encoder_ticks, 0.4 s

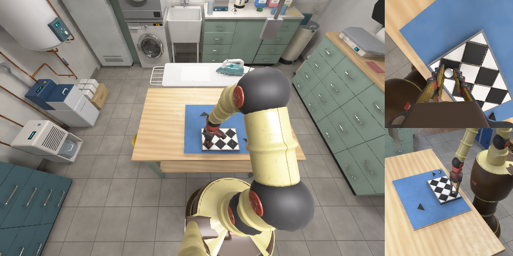R joints -10 7 43 108 0 21 -50, 445 75 947, 0 0 -100, 87 -50 0, 25. Torso joints 333. Base. Camera 45 193 1809, 51 0 -86, 0 -100 0
1932,2132,2539,3276,2047,2292,1480,25,333,0,0,2048

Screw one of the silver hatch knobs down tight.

1932,2129,2541,3278,2044,2287,2115,17,333,0,0,2048
